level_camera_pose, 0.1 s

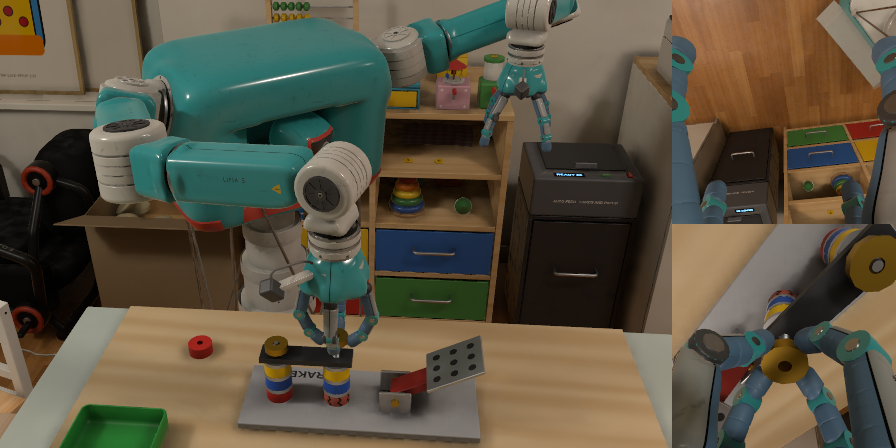R -9 563 704, 0 100 0, 14 0 99, 24, tips 0 -18 123, 18 0 123, 0 20 123, -19 0 123. L 311 502 1195, 0 100 0, -86 0 -52, 126, tips 0 73 123, 73 0 123, 0 -73 123, -73 0 123. Camera 684, -1 50 87, 100 2 0
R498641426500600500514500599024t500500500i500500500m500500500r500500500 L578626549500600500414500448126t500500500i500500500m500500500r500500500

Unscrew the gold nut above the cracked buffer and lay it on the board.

R498637430500600500530500595009t500513494i483501491m498485493r514501494
